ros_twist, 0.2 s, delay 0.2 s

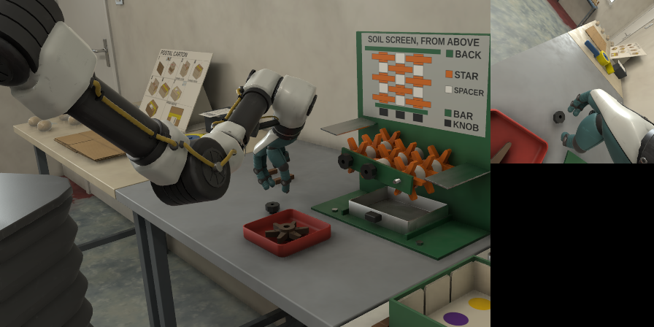R 590 -307 69, 8 -12 -99, 57 82 -6, 40, tips 15 19 124, 23 75 125, 6 74 125, -10 40 66, -21 39 60. Base. Camera -504 -651 480, 89 34 -30, 33 -94 -8

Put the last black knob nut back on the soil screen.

twist: {linear: {x: 0.002, y: 0.005, z: -0.007}, angular: {x: 0.04, y: 0.03, z: -0.01}}
gripper: {position: 0.041}
thumb: {thumb_x: 0.000, thumb_y: 0.000, thumb_z: 0.000}
index: {index_x: 0.000, index_y: 0.000, index_z: 0.000}
middle: {middle_x: 0.000, middle_y: 0.000, middle_z: 0.000}
ring: {ring_x: 0.000, ring_y: 0.000, ring_z: 0.000}
little: {little_x: 0.000, little_y: 0.000, little_z: 0.000}
cmd_vel: {linear: {x: 0.000, y: 0.000}, angular: {z: 0.00}}
